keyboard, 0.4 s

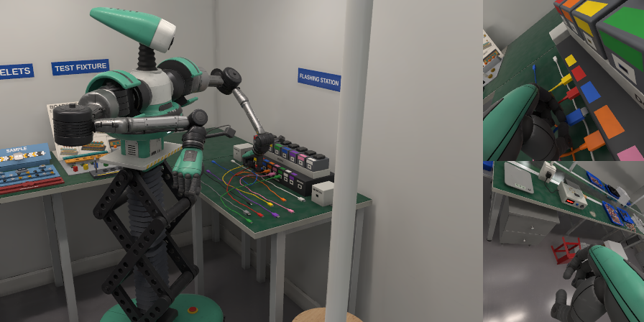R -128 512 1183, 0 100 0, -11 0 -99, 8, tips 18 30 107, 18 64 108, 6 44 74, -10 40 66, -21 39 60. L 62 734 2008, 3 99 11, 52 8 -85, 0, tips 18 -40 106, 19 -55 108, 6 -43 71, -10 -40 63, -21 -39 57. Base. Camera 763, 0 32 95, 100 0 0

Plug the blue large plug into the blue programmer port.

R> x1 L> d7 w4
